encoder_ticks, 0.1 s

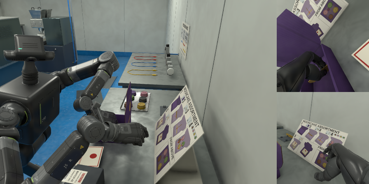R joints 67 52 -33 111 70 -65 39, 562 -178 172, 18 49 -85, 93 19 31, 48, tips 15 4 125, 15 90 126, 6 44 74, -10 41 66, -21 39 60. L joints 122 10 -112 126 66 -95 113, 412 41 32, 8 29 -95, -100 -4 -9, 0, tips 15 -40 124, 24 -53 125, 6 -54 125, -10 -42 56, -22 -41 51. Torso joints 179. Base. Camera 618 -791 656, -7 90 -42, 100 9 2
2813,2637,1677,3315,2845,1307,2489,48,15,4,125,15,90,126,6,44,74,-10,41,66,-21,39,60,3438,2157,776,3477,2802,964,3338,0,15,-40,124,24,-53,125,6,-54,125,-10,-42,56,-22,-41,51,179,0,0,2048

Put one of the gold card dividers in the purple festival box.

2814,2637,1677,3316,2846,1306,2489,48,15,4,125,15,90,126,6,44,75,-10,41,66,-21,39,59,3439,2153,769,3476,2799,969,3343,0,16,-51,120,23,-47,123,6,-49,122,-10,-43,56,-21,-41,51,178,0,0,2048
